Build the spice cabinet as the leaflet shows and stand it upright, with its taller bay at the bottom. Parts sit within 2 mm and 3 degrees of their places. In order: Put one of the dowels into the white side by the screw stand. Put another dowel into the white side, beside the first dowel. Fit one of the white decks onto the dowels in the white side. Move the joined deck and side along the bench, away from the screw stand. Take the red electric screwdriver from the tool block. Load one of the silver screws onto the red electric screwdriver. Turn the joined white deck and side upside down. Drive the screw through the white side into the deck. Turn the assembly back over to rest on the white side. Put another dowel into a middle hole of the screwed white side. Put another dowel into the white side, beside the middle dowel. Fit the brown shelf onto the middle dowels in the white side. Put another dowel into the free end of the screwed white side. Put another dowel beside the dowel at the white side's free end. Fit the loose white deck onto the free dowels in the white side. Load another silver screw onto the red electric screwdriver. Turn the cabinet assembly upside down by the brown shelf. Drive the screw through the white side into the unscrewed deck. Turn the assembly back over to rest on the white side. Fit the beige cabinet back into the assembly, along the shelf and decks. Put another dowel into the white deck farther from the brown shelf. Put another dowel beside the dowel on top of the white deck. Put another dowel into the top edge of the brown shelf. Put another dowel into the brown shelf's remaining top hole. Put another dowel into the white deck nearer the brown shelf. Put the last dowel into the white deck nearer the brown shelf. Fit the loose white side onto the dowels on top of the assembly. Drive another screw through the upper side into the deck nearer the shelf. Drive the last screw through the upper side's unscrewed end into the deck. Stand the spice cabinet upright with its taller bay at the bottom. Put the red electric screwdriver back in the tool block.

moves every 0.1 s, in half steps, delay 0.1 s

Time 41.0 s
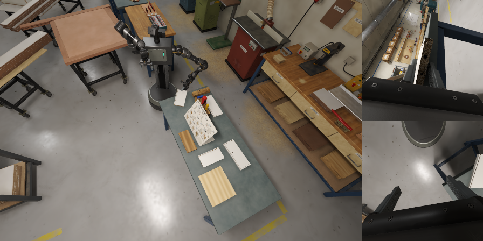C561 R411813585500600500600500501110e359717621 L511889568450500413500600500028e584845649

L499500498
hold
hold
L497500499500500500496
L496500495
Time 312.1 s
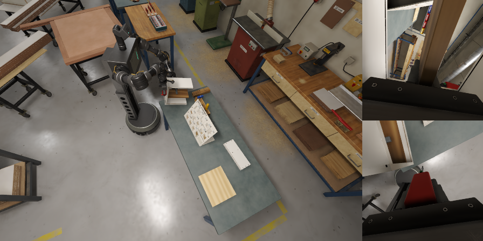C561 R468786484500600500520500402042e433700436 L497840519516500401529404505016e455808636

L486490500489502551500
L486488500489500551500
L488486499489500551500
L488488499489500551500
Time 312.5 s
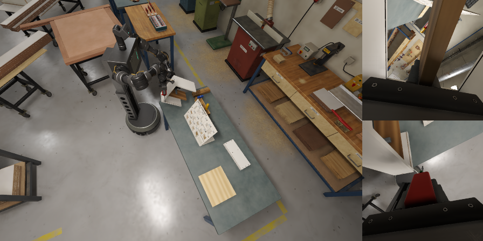C561 R468786484500600500520500402042e433700436 L495839518516500401558419509016e453811637

L488490499489500551500
L486494498491500549500
L486500500491502549500
L486504500489502549500
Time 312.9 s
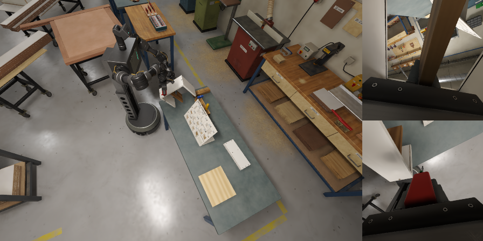C561 R468786484500600500520500402042e433700436 L493839518516500401584447513016e450814637

L486512500489500549500
L486524500489500549500
L488536499491500547500
L490538499492500539500
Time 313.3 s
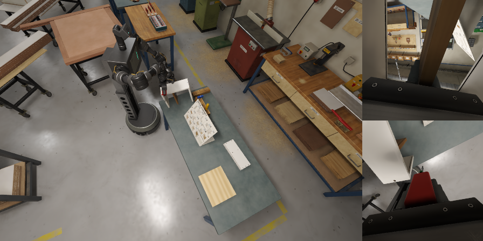C561 R468786484500600500520500402042e433700436 L491844518515499401597482515016e445819635

L492530499495500529500
L492514499498500514500e497508490
Le502500498
L496492500499500494500
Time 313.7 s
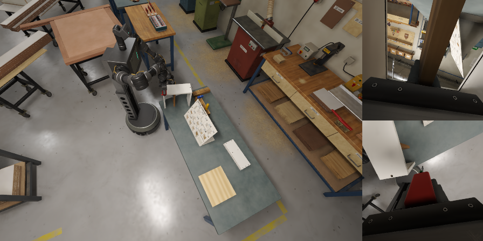C561 R468786484500600500520500402042e433700436 L490850517515500401599503515016e443821633

L496492500497500492500
hold
L498494500
hold
